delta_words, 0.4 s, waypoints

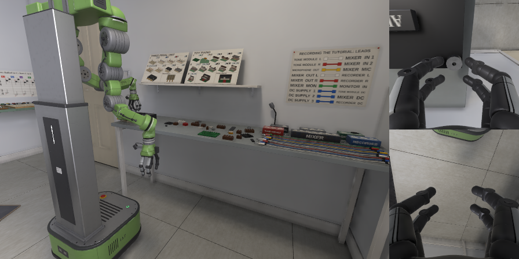R -228 447 878, 0 100 0, 23 0 97, 60, tips 18 -38 147, 18 38 147, -18 38 147, -18 -38 147. L -549 242 1674, 4 100 6, -88 0 48, 34, tips 18 25 147, 18 -25 147, -18 -25 146, -18 25 147. Base. Camera 1107, 1 24 97, 100 -2 0

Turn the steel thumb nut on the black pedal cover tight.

R right 0 tipaway 0t500500500i500500500m500500500r500500500 L left 14 away 1 ccw 47t500500500i500500500m500500500r500500500 B500500500
